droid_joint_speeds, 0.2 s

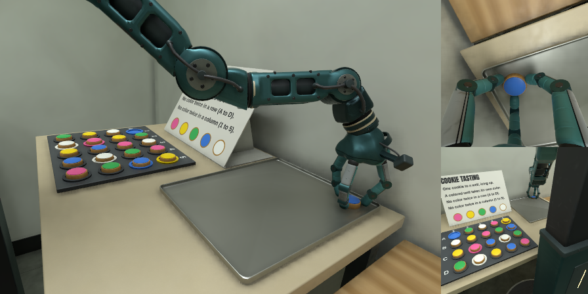R joints 25 42 53 -14 -57 -158, 598 -271 20, 0 0 -100, -73 69 0, 43, tips 0 -30 152, 26 15 152, -25 15 152. Torso joints 710. Base. Camera 91 -558 296, 48 81 -33, 87 -49 5

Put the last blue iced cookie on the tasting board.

[0.00, 0.00, 0.00, 0.00, 0.00, 0.00, 0.82, 0.000, 0.012, -0.005, -0.020, -0.016, -0.010, 0.027, -0.013, -0.007, 0.000, 0.000, 0.000, 0.00]
